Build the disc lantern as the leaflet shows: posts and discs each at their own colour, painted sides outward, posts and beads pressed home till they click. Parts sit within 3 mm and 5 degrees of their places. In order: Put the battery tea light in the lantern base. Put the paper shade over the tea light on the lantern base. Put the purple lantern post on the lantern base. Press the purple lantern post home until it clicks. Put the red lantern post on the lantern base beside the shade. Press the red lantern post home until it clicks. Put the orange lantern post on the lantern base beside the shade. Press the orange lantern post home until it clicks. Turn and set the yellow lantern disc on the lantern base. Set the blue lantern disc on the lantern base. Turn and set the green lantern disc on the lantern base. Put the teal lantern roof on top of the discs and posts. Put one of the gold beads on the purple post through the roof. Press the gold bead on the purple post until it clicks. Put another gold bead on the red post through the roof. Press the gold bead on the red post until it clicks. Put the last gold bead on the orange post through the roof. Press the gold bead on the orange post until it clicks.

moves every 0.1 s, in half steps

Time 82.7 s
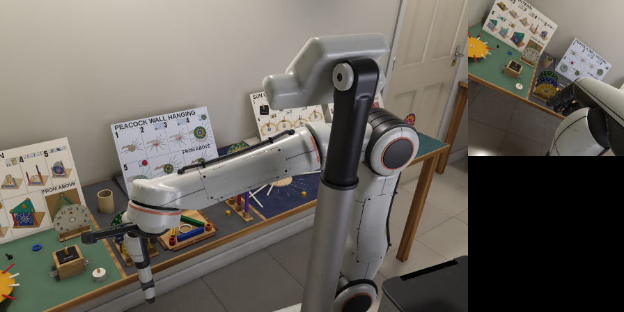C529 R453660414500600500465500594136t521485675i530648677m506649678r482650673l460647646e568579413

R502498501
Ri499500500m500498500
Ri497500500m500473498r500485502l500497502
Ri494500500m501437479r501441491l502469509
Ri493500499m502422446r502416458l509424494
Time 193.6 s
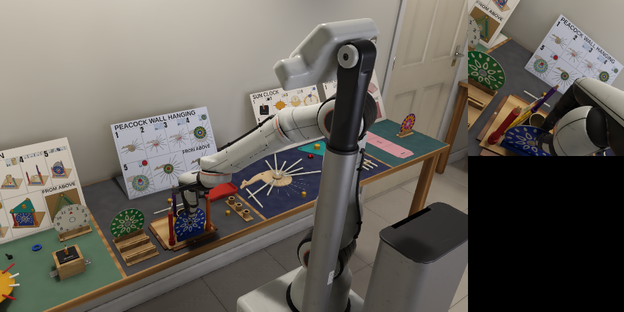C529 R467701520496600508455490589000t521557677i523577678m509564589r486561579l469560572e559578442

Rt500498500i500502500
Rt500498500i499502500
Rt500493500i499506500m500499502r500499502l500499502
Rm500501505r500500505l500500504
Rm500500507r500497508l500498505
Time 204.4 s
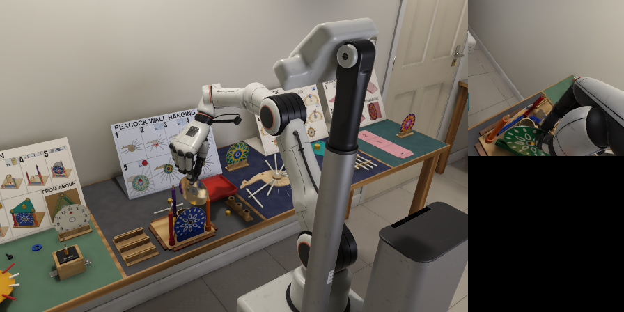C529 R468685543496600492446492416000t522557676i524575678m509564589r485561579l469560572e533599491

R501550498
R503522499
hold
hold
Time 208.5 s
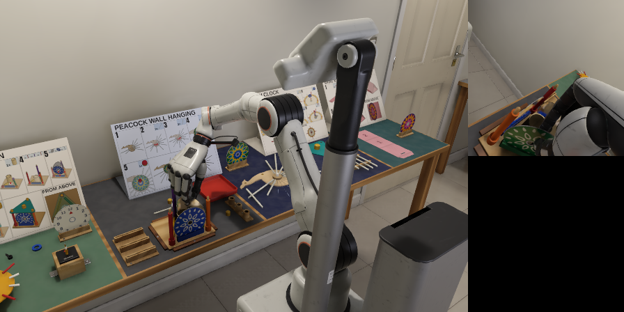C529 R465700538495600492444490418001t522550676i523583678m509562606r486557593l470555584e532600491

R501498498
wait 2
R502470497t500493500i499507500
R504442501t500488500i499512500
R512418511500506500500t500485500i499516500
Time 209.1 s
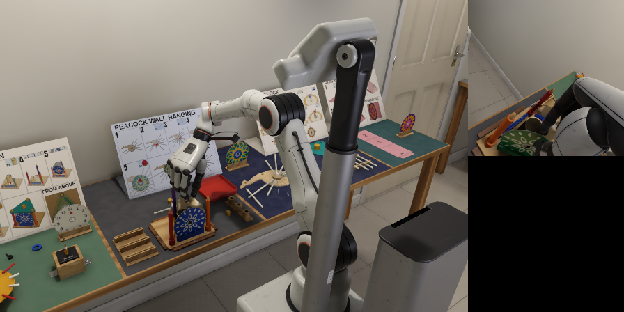C529 R465694538495600492444490418010t522544676i522588678m509562606r486557594l470555585e533598489

R524420526500514500500i499511500
R537452545500524500500
R550496558499534497500
R555528564499538497500
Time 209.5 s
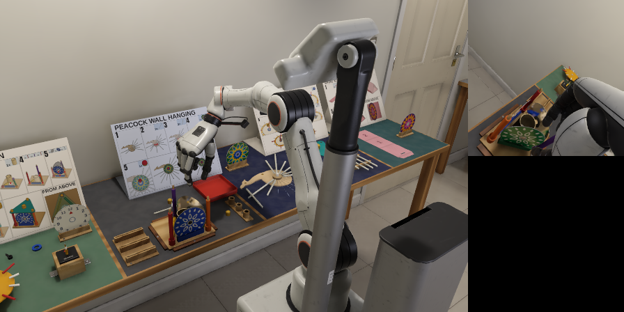C529 R473684547494600493431491429025t521534676i522599678m509562606r486557594l470555585e539596489

R557540565501538498500
R556546563503538499500
R552550559503534499500
R542552545503526499500
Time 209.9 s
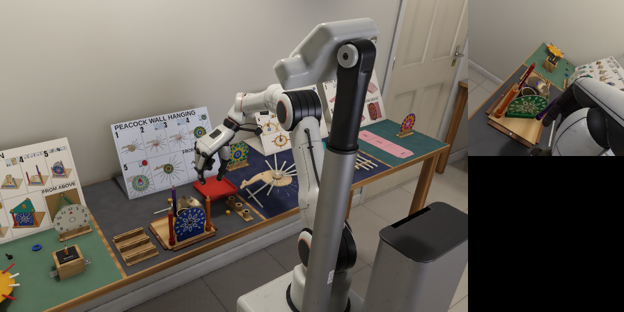C529 R484694561494600494414492450025t521534676i522599678m509562606r486557594l470555585e544597493

R527548528503516499500
R512528511504508501500
hold
R501500498
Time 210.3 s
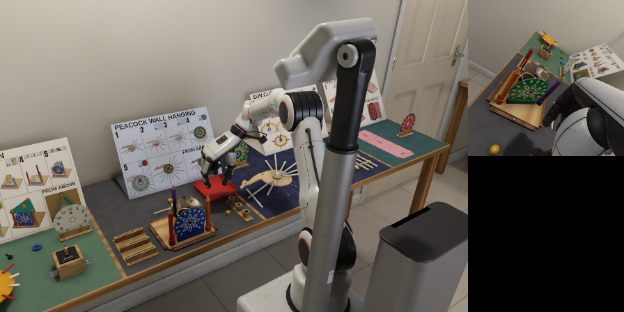C529 R487701565493600496410492457025t521534676i522599678m509562606r486557594l470555585e546598495

hold
hold
hold
B500497500
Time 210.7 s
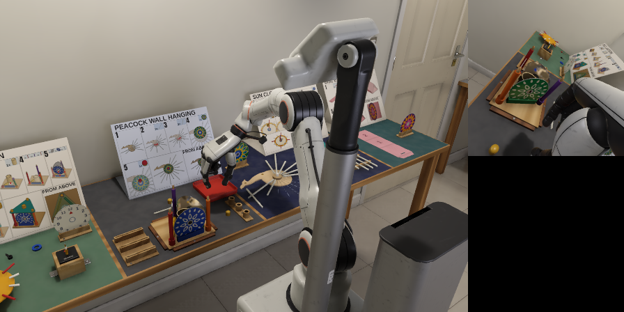C529 R487701565493600496410492457025t521534676i522599678m509562606r486557594l470555585e546598495

B501489500
B503477500
B504464500
B505454500
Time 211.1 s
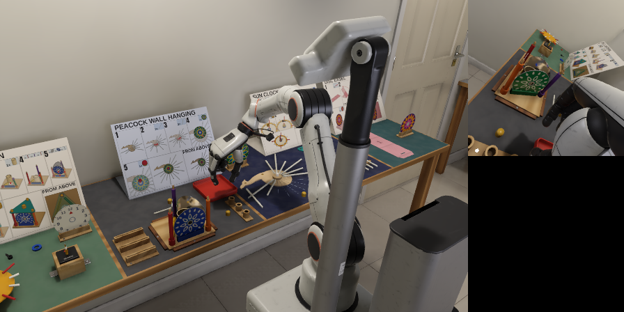C529 R496701572493600497410493457025t521534676i522599678m509562606r486557594l470555585e553598501

B505446500
B506441500
B506438500
B507436500
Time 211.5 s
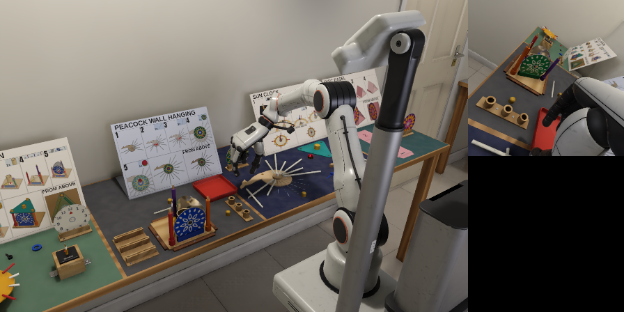C529 R517701589493600496410492457025t521534676i522599678m509562606r486557594l470555585e573598517

B507438500
B506442500
B505449500
B504459500
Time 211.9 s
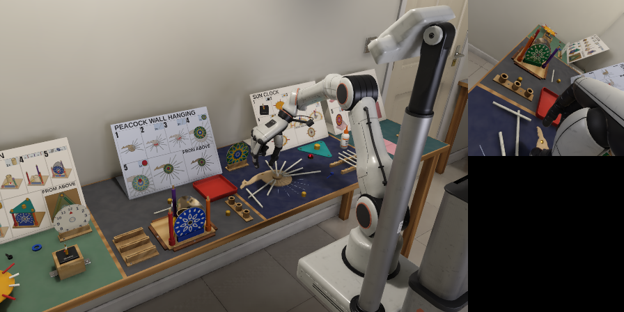C529 R536701604493600496410492457025t521534676i522599678m509562606r486557594l470555585e592598533

B503470500
B502481499
hold
R499498497501500498500
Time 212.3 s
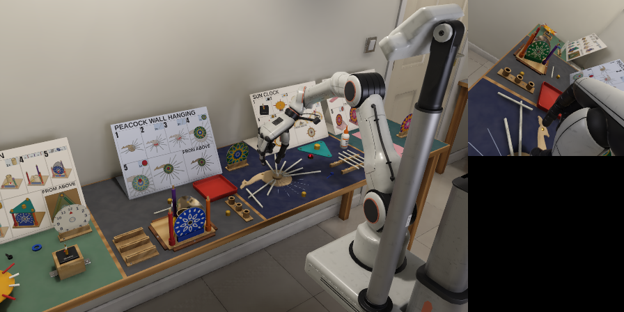C529 R541701609493600496410492457025t521534676i522599678m509562606r486557594l470555585e600598539

hold
hold
R503498502500502500500
R516490516500514500500
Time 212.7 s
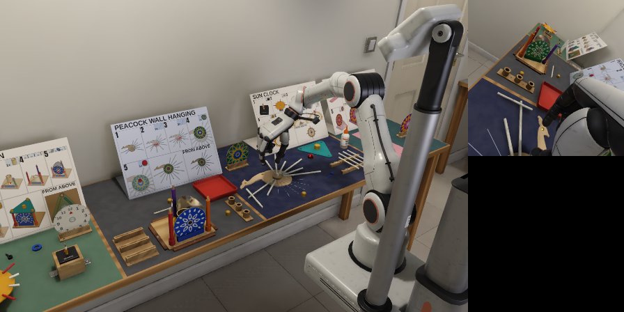C529 R541700609493600496409492459025t521534676i522599678m509562606r486557594l470555585e599598538

R531486536500528500500
R546488550501534498500
R552498559501536498500
R553504565501538498500
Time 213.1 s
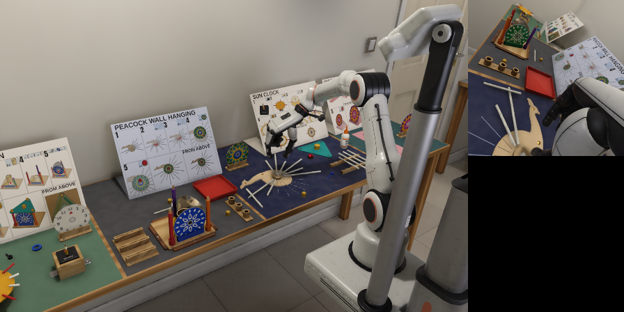C529 R551699621494600497402494484025t521534676i522599678m509562606r486557594l470555585e604598539

R556506567503538499500
R559506567504538498500
R559506567502538497500
R556506567502538497500
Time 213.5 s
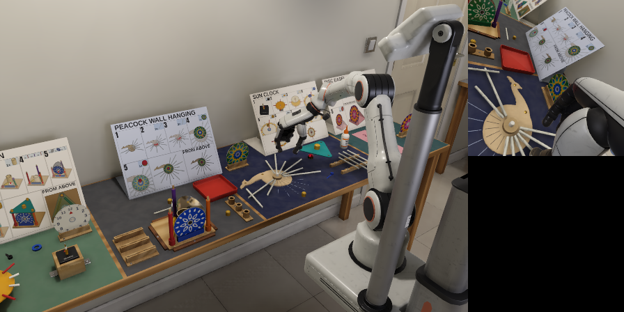C529 R563701636495600498401495512025t521534676i522599678m509562606r486557594l470555585e609600542

R555506569504538498500
R556506567504538498500
R556508567501536498500
R556506567502538497500
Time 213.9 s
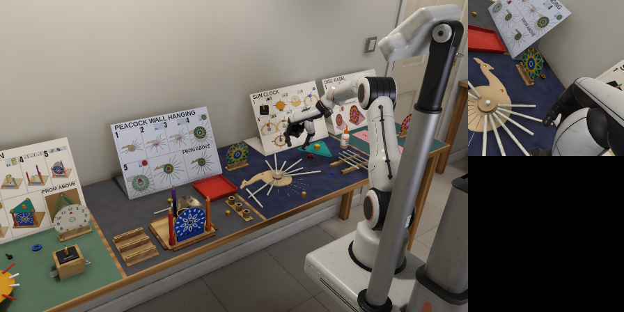C529 R575703651496600499408497539025t521534676i522599678m509562606r486557594l470555585e613603546

R556506567504538498500
R556506567504538498500
R554508566502536497500
R554506566502538497500
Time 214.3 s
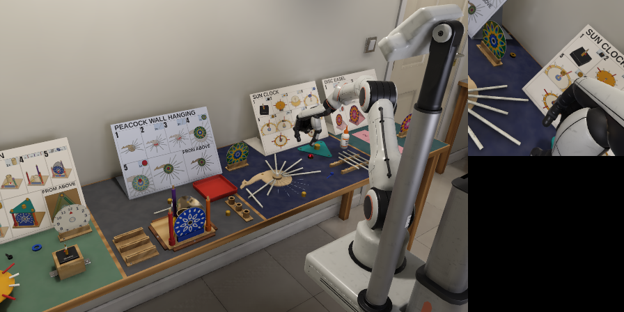C529 R587704666497600499423499563025t521534676i522599678m509562606r486557594l470555585e616608550

R556504567502538497500
R555506569502538497500
R553506568502538497500
R554506566504536498500
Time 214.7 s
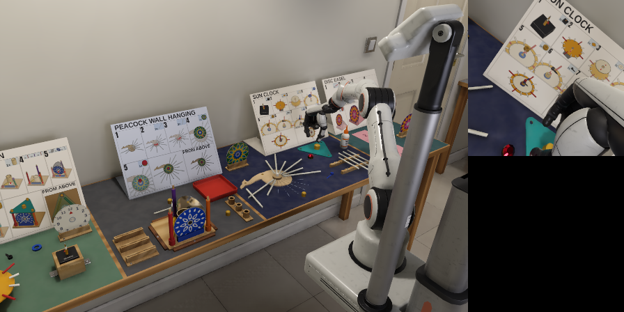C529 R599706681498600499444500583025t521534676i522599678m509562606r486557594l470555585e618615556

R553506565504534498500
R541516550502528497500
R526524532502520497500
R512516515
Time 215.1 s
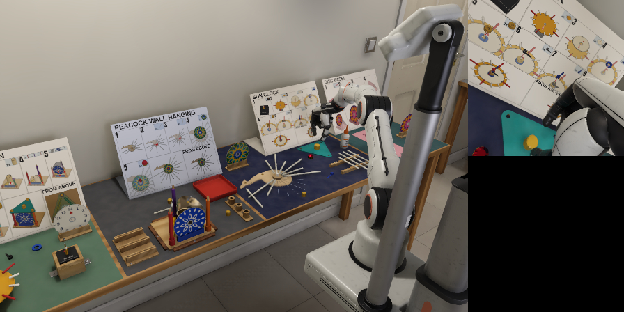C529 R607710691499600498460501592025t521534676i522599678m509562606r486557594l470555585e620624562

hold
hold
hold
hold
hold
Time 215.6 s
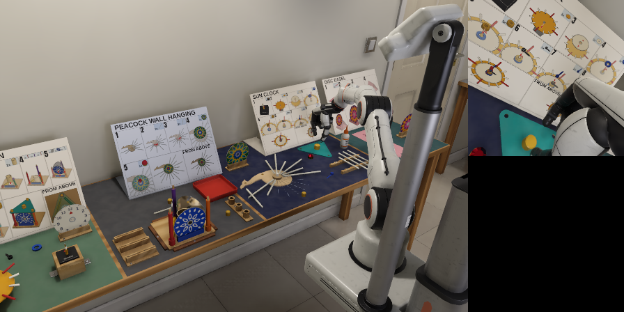C529 R607710692500600500460500592025t521534676i522599678m509562606r486557594l470555585e620624562

R498498496
hold
hold
hold
R497512501
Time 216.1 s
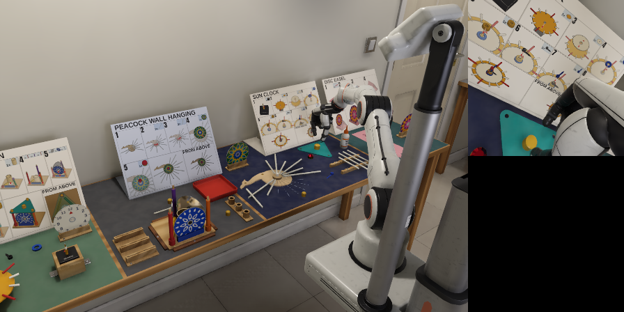C529 R607710691500600500460500592025t521534676i522599678m509562606r486557594l470555585e620624562

R495524504500502500500
R495532504
R497526505
R497526501
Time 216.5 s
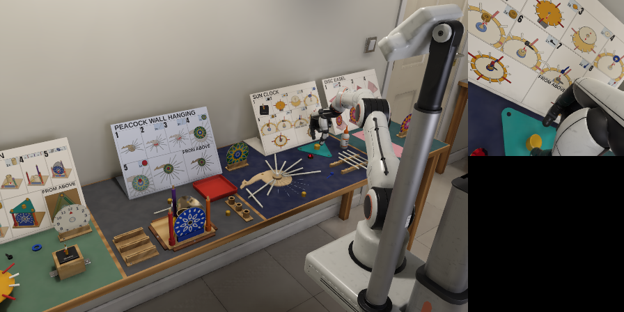C529 R606717693500600499461501592025t521534676i522599678m509562606r486557594l470555585e619628564

R498526499
R499526497
R499524497
R499514497
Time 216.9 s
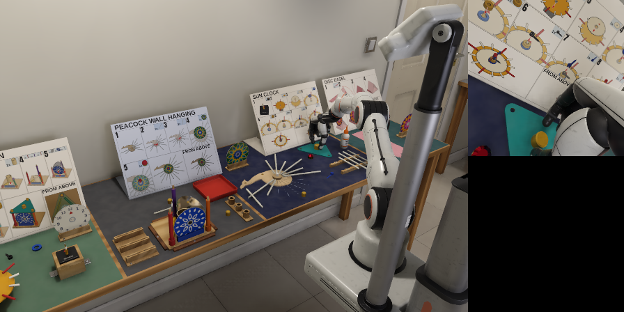C529 R606723693500600499461501592025t521534676i522599678m509562606r486557594l470555585e619630565

hold
hold
R499498497
R499498497t500502500i500498500
Rt500504500i500496500
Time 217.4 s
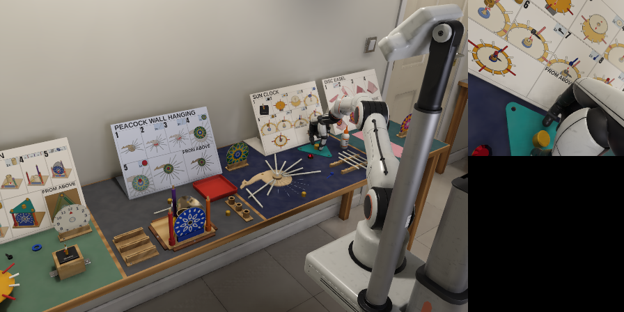C529 R606724693500600500461500592025t521534676i522598678m509562606r486557594l470555585e619630565

hold
Rt500504500i500496500
Ri500496500
Rt500503500i500496500
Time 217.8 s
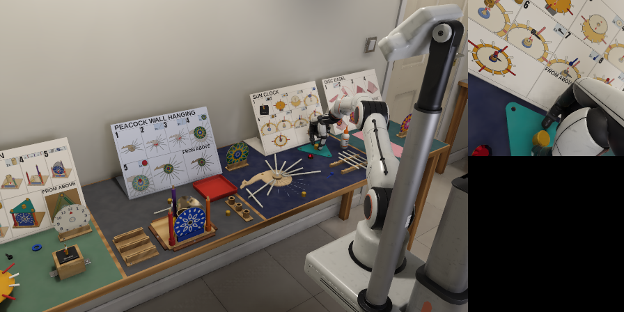C529 R606724693500600500461500592018t522539676i522594678m509562606r486557594l470555585e619630565

Rt500503500i500496500
Rt500503500i500496500
Rt500503500i500495500
Rt500503500i500495500
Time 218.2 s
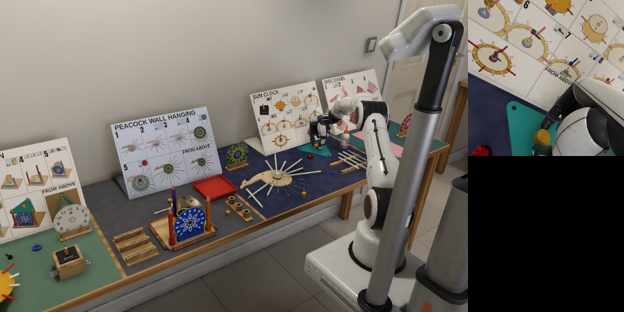C529 R606724693500600500461500592013t522542676i522589678m509562606r486557594l470555585e619630565

Rt500503500i500495500
Ri500497499
Rt500508498i501491497m500500496r500501497l500501497
Rt501515496i502485495m500499495r500500496l501500496
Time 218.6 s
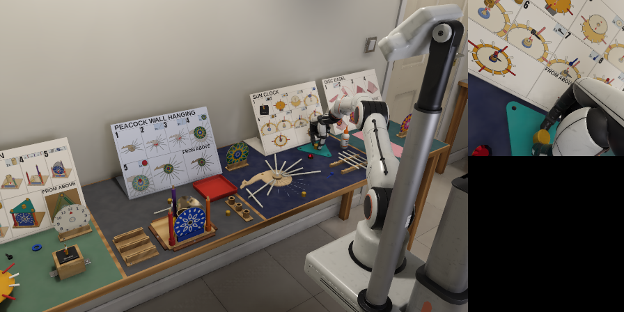C529 R606724693500600499461500592010t522543676i522587678m509562604r486557592l470556583e619630565

Rt501517495i502484495m500500495r500500496l501501496
Rt501517495i502483495m500500495r500500496l501501496
Rm500500495r500500496
Rr500501496l501501497
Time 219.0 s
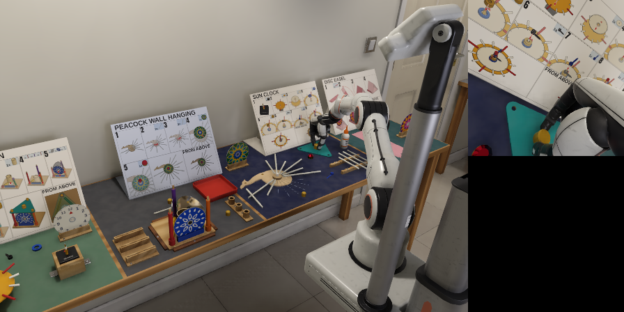C529 R606724693500600500461500592009t521543676i522586678m509562597r486557587l470557578e619630565

Rm500500496r500501496l500501497
R499494497m500500496r500501496l500501497
R499470497500498500500
R496444492500496500500m500500496r499501497l500501497
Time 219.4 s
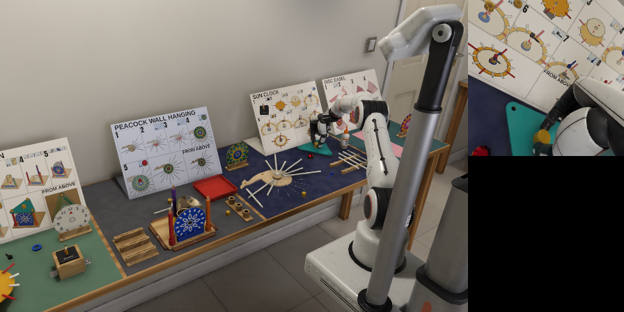C529 R606720693500600500460500592009t521544676i522586678m509562593r486558583l470558575e619629565

R476432472500492500500
R452438446500488500500m500501497r499502498l500501498
R437452428500486500500
R432464422500486500500m500502498r500502498
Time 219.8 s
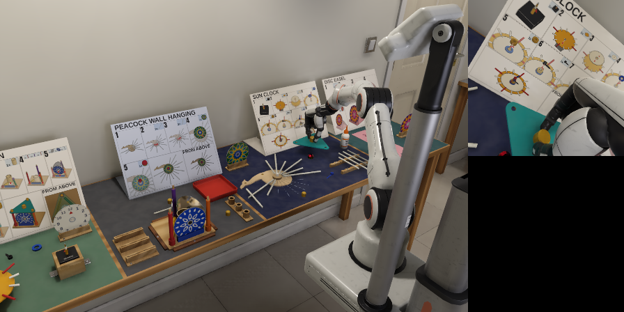C529 R596708681500600501452499588010t521544676i522586678m509563590r486560580l469559573e616615556

R428472417498486499500
R428472417498486499500
R428474417497486501500
R429474420497486501500
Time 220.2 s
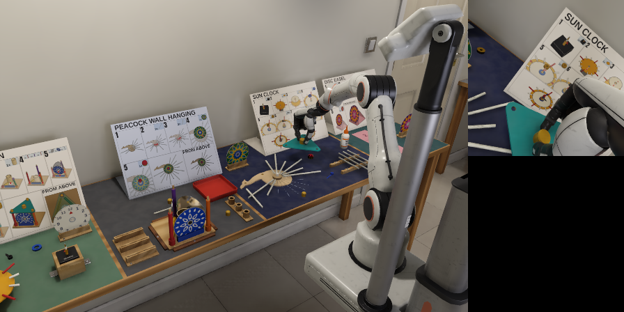C529 R580703664500600501444499583010t521544676i522586678m509564589r486560579l469559572e611601544

R427474419497486501500
R426472416497486501500
R428474417497486501500
R429474420496486502500
